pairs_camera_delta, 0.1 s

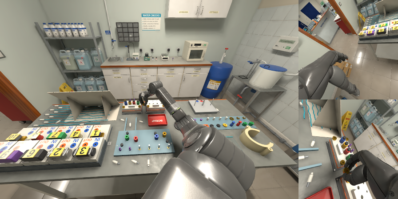R -44 34 811, 0 80 60, -73 -41 54, 15, tips 15 31 124, 24 62 125, 6 61 125, -10 42 56, -22 42 51. L -550 302 -140, 0 79 61, 75 40 -53, 96, tips 15 12 123, 21 -106 124, 4 -106 125, -13 -107 122, -28 -104 102. Base. Head -48 38. Camera 640, 0 -79 -61

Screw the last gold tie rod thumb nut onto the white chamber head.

R: position x=+13 y=-32 z=+42 rotation rx=+0.5 ry=+5.1 rz=+4.0 grip=-15 thumb thumb_x=+0 thumb_y=+7 thumb_z=-2 index index_x=-1 index_y=-3 index_z=-1 middle middle_x=+0 middle_y=-3 middle_z=-1 ring ring_x=+0 ring_y=+0 ring_z=+1 little little_x=+0 little_y=+0 little_z=+0 | base forward=+0 left=+0 turn_left=+0.0
